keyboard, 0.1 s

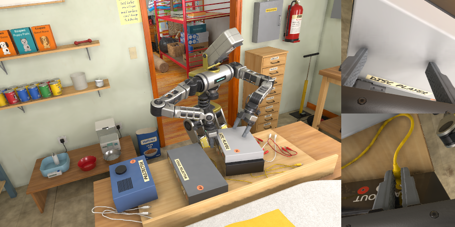R 164 835 1131, 6 100 -1, -15 2 99, 11. L 325 745 1122, -45 88 -15, 31 0 -95, 88. Base. Camera 897, -5 47 88, 99 10 0

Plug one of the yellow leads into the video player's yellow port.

R> l1 x11
